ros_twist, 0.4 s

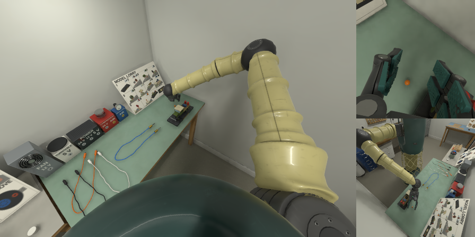R 903 -175 853, 59 -27 -76, -41 -91 1, 55. Base. Camera 127 -18 1488, 64 -15 -75, -23 -97 0

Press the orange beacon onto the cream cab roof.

twist: {linear: {x: 0.002, y: 0.007, z: -0.072}, angular: {x: 0.00, y: -0.03, z: -0.31}}
gripper: {position: 0.055}
cmd_vel: {linear: {x: 0.000, y: 0.000}, angular: {z: 0.000}}
